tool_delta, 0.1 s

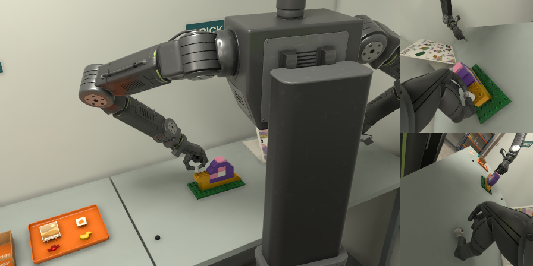R 468 790 1210, 0 100 0, -97 0 -22, 25, tips 13 14 91, 13 65 91, 5 37 62, -8 34 55, -18 33 50. L -35 732 1132, 3 100 3, -91 4 -40, 5, tips 15 -25 90, 16 -49 92, 5 -38 53, -8 -35 47, -18 -34 43. Base. Camera 817, -2 46 89, 100 3 0

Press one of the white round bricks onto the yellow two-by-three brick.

R500500500500500500501t500500500i500500500m500500501r500500500l500500500 L501503504500499500495t501492497i501509495m500500501r500500501l500500500 B500500500
